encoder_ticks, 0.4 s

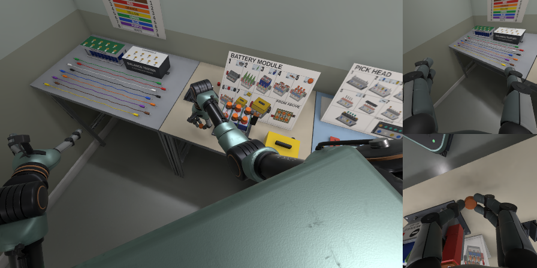R joints 27 -3 64 -2 -91 -28, 564 -215 75, 0 0 -100, 87 49 0, 15, tips 0 -17 145, 12 15 146, -12 15 146. L joints -13 17 136 0 -55 92, 530 283 348, 93 4 -37, -5 -97 -25, 126, tips 0 75 145, 12 -74 147, -12 -74 147. Torso joints 935. Base. Camera 116 -26 801, 47 -20 -86, -39 -92 0
2361,2018,2774,2021,1013,1730,15,0,-17,145,12,15,146,-12,15,146,1901,2244,3592,2050,1426,3097,126,0,75,145,12,-74,147,-12,-74,147,935,0,0,2048

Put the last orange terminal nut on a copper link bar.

2362,2056,2951,2060,833,1182,1,0,-7,141,12,7,143,-12,7,143,1902,2243,3592,2050,1426,3096,126,0,75,145,12,-74,147,-12,-74,147,935,0,0,2048
